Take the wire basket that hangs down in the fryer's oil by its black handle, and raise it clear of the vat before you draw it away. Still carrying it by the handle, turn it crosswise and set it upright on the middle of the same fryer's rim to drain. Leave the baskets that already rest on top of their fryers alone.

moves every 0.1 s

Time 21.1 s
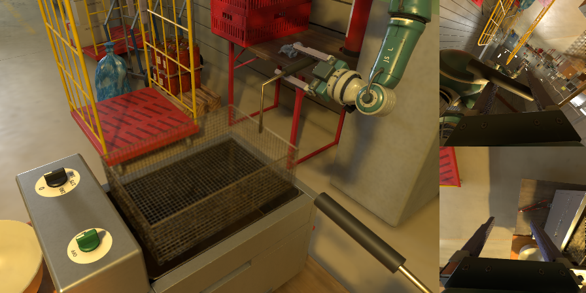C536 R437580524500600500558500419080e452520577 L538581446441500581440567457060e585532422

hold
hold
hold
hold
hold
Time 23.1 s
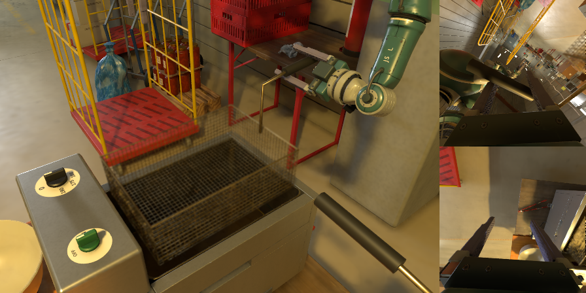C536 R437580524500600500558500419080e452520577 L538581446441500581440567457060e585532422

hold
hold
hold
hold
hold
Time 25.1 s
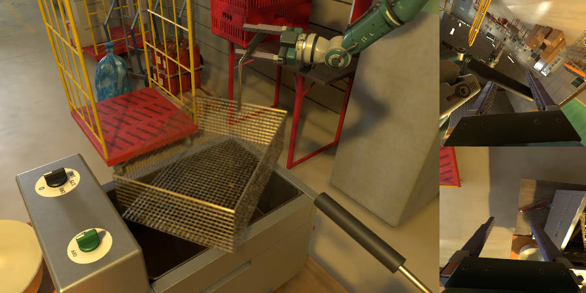C536 R437580524500600500558500419080e451520577 L510576468407501536473564428060e592532426

L456497507494484503500
L453498503493484502500
L451498499493485502500e478536517
L449497495493485502500e472536520
L448498489493484501500e469533522
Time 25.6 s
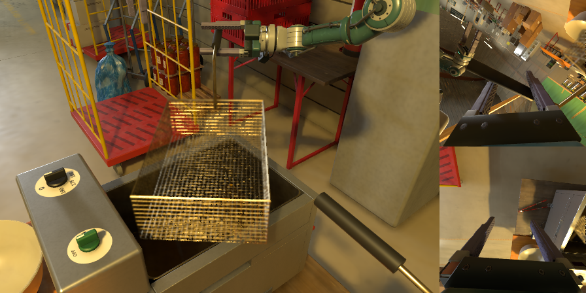C536 R437580524500600500558500419080e451520577 L487576470400501506496564423060e583552435

L448499486492484500500
L450499484492484500500
L452499482492484500500
L455499481493483499500
L459499480493483498500
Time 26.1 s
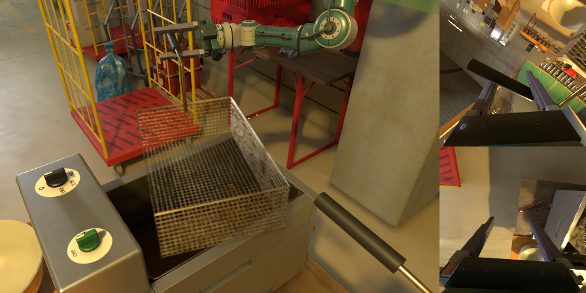C536 R437580524500600500558500419080e451520577 L458576460405500469524564427060e562565451

L462500478493484497500
L465500477493485497500
L472500480493488497500e463493514
L478499483493490497500
L484499487493493496500
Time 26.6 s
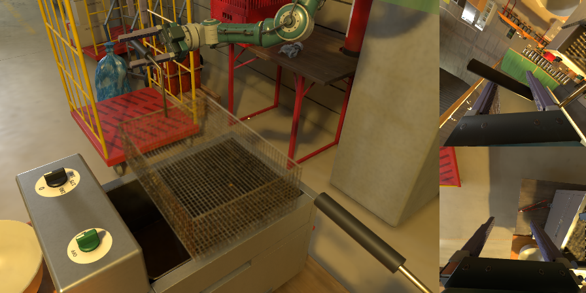C536 R437580524500600500558500419080e452520577 L443577451416501446542564436060e542564462

L490499491494496496500
L496499495494498496500
hold
L499499500
hold
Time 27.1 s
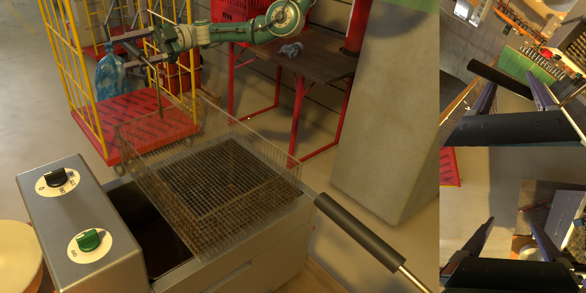C536 R437580524500600500558500419080e452520577 L439577448419500441545563437060e538563464

hold
hold
hold
hold
hold
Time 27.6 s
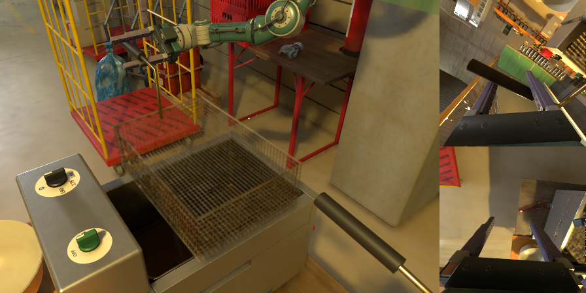C536 R437580524500600500558500419080e452520577 L439577448419500441545563437060e538563464

hold
hold
hold
hold
hold
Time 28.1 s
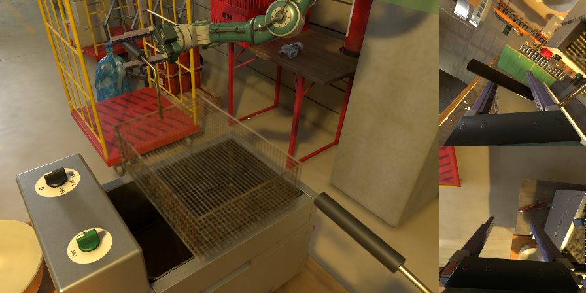C536 R437580524500600500558500419080e452520577 L439577448419500441545563437060e538563464

hold
hold
hold
hold
hold
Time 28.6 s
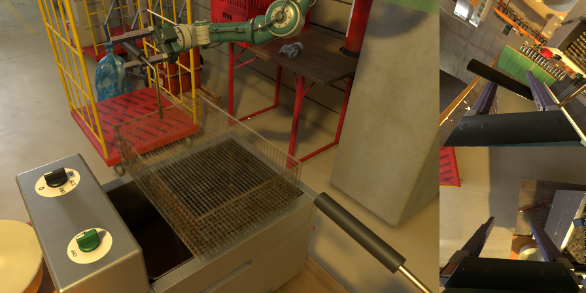C536 R437580524500600500558500419080e452520577 L439577448419500441545563437060e538563464

hold
hold
hold
hold
hold
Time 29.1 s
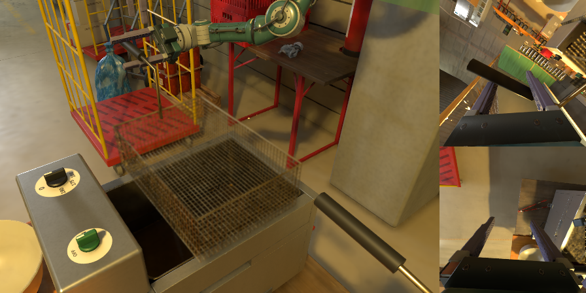C536 R437580524500600500558500419080e452520577 L439577448419500441545563437060e538563464

hold
hold
hold
hold
hold
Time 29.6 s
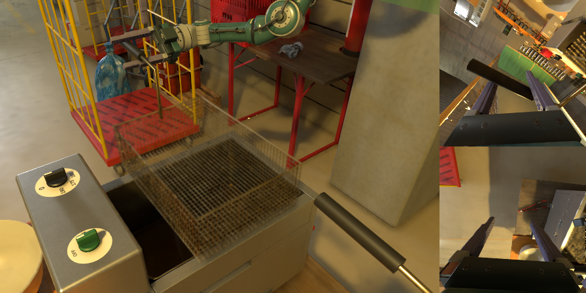C536 R437580524500600500558500419080e452520577 L439577448419500441545563437060e538563464

hold
hold
hold
hold
hold
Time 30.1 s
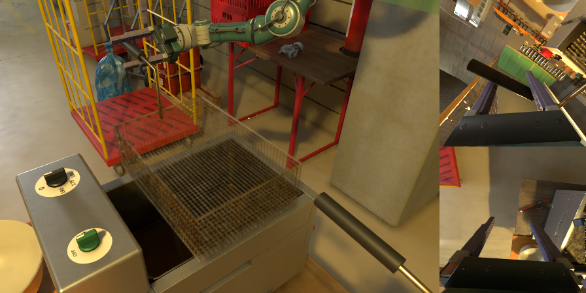C536 R437580524500600500558500419080e452520577 L439577448419500441545563437060e538563464

hold
hold
hold
hold
hold
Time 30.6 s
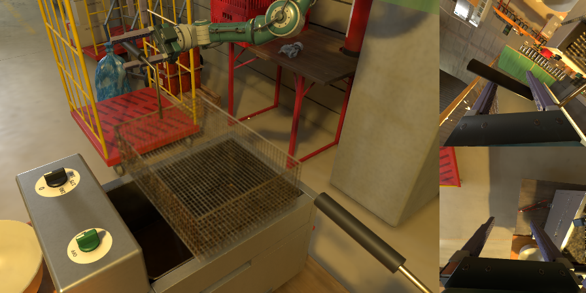C536 R437580524500600500558500419080e452520577 L439577448419500441545563437060e538563464

hold
hold
hold
hold
hold
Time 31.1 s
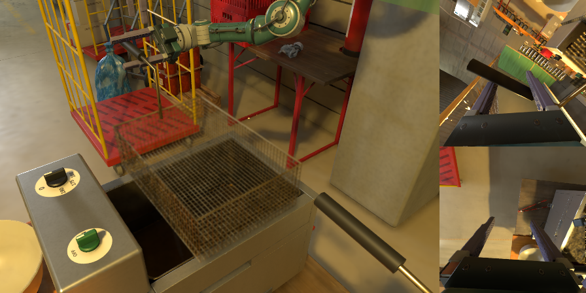C536 R437580524500600500558500419080e452520577 L439577448419500441545563437060e538563464

hold
hold
hold
hold
L500504499495500496500
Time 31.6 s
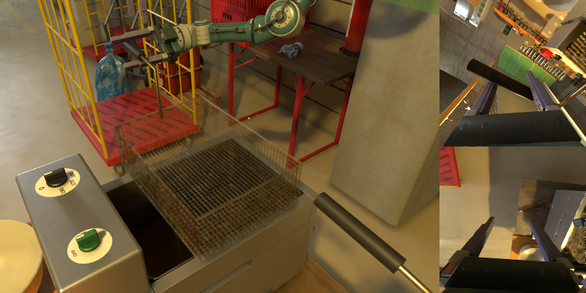C536 R437580524500600500558500419080e452520577 L439577448419500441545563437060e538563464

L499508499496500497500
L499512500497500498500
L499513500497500497500
L500511500496499496500
L500507499
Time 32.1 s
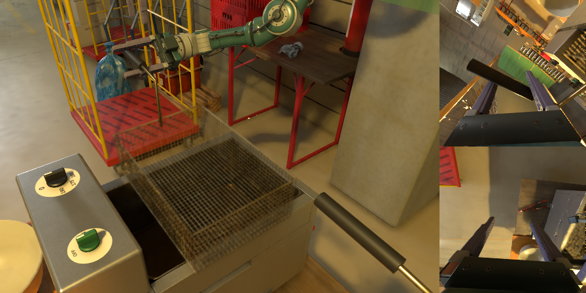C536 R437580524500600500558500419080e452520577 L439583448418499442543566438060e537562466

L500504500
L499502500
L499501500
hold
hold
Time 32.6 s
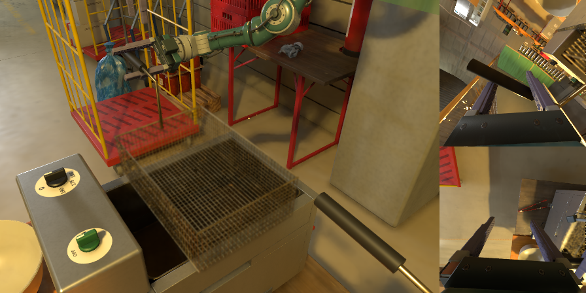C536 R437580524500600500558500419080e452520577 L439584448419500441545565438060e536562467

hold
hold
hold
hold
hold
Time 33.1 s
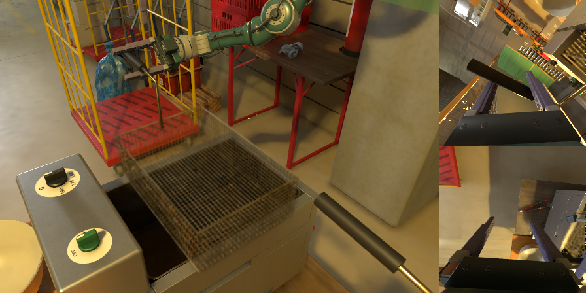C536 R437580524500600500558500419080e452520577 L439584448419500441545565438060e536562467

hold
hold
hold
hold
hold
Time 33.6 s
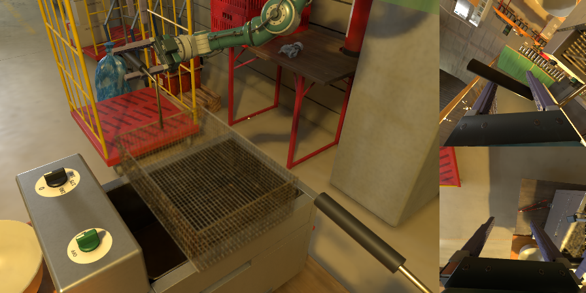C536 R437580524500600500558500419080e452520577 L439584448419500441545565438060e536562467

hold
L500501499496500497520
hold
hold
hold
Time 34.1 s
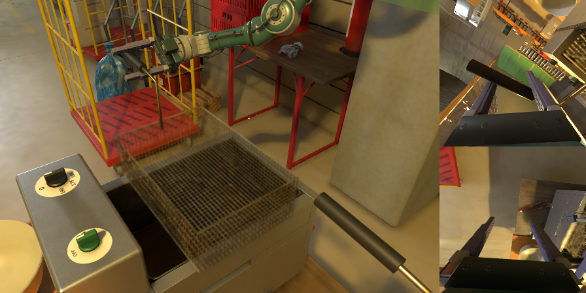C536 R437580524500600500558500419080e452520577 L439584447419500441545564437067e536562466

hold
hold
L501500501
L508500503
L516500505
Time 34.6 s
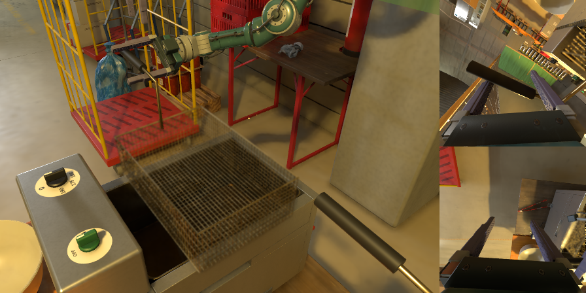C536 R437580524500600500558500419080e452520577 L440584448419500441546561436080e537563466

L528500508
L538500510e534512491
L542500511
L541499512
L533499510
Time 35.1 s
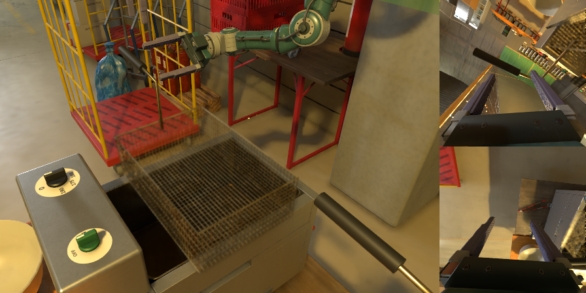C536 R437580524500600500558500419080e452520578 L460584453419501442546561436080e555568463

L522500506
L510500503
L503500501
hold
hold
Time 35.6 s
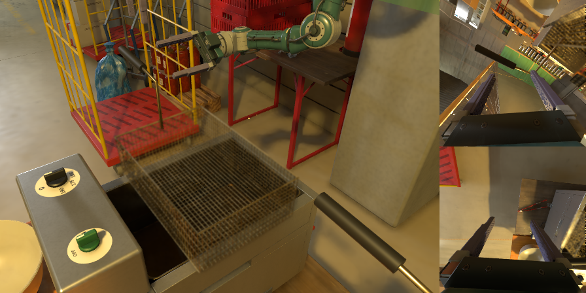C536 R437580524500600500558500419080e452520577 L466584455419500441546561436080e560569463

hold
hold
hold
hold
hold
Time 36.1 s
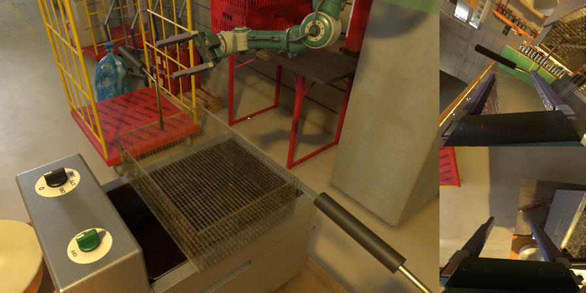C536 R437580524500600500558500419080e452520577 L465584455419500441546562436080e560569463

hold
hold
hold
hold
hold
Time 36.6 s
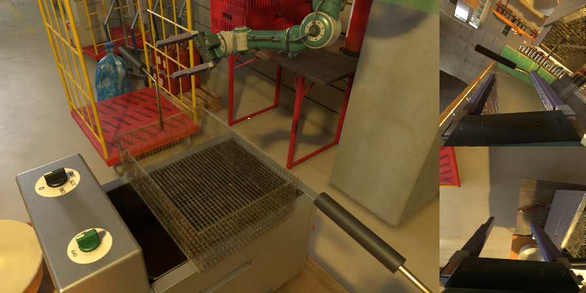C536 R437580524500600500558500419080e452520577 L465584455419500441546562436080e560569463

hold
hold
hold
hold
hold
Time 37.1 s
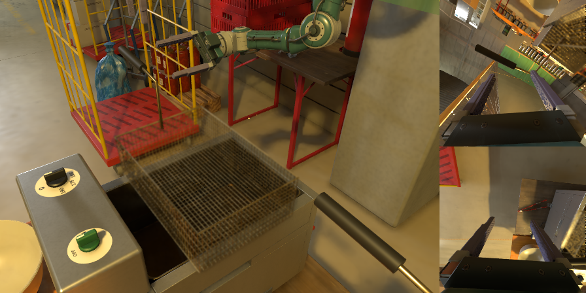C536 R437580524500600500558500419080e452520577 L465584455419500441546562436080e560569463

done
